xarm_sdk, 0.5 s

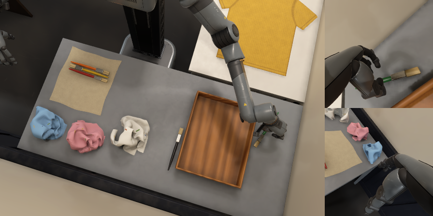R 407 -409 201, 0 0 -100, 91 42 0, 96, tips 17 -13 122, 29 106 123, 6 107 125, -18 107 121. L 384 787 39, 0 0 -100, -8 -100 0, 14, tips 17 -25 108, 26 -68 109, 6 -44 75, -13 -40 67. Base. Camera 647 347 1165, -19 -6 -98, -30 95 0
right.set_servo_cartesian([407.0, -408.8, 201.5, -179.8, -0.3, 115.0])
right.set_gripper_position(850)
right.move_thumb(16.9, -12.7, 121.9)
right.move_index(29.1, 106.0, 123.5)
right.move_middle(5.6, 107.0, 124.6)
right.move_ring(-18.0, 106.8, 121.1)
left.set_servo_cartesian([384.2, 786.8, 38.8, -179.8, -0.2, -4.7])
left.set_gripper_position(123)
left.move_thumb(17.1, -25.3, 107.5)
left.move_index(25.9, -67.8, 109.2)
left.move_middle(5.6, -43.6, 74.6)
left.move_ring(-13.1, -40.0, 66.6)
base.move(0.0, 0.0, 0.0)

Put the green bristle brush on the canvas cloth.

right.set_servo_cartesian([407.0, -409.0, 201.4, -179.8, -0.3, 115.0])
left.set_servo_cartesian([383.5, 786.5, 30.3, -179.6, -0.1, -4.8])
left.set_gripper_position(128)
left.move_thumb(17.1, -24.7, 108.2)
left.move_index(25.7, -67.9, 109.1)
left.move_middle(5.6, -43.6, 74.7)
left.move_ring(-13.1, -40.0, 66.7)
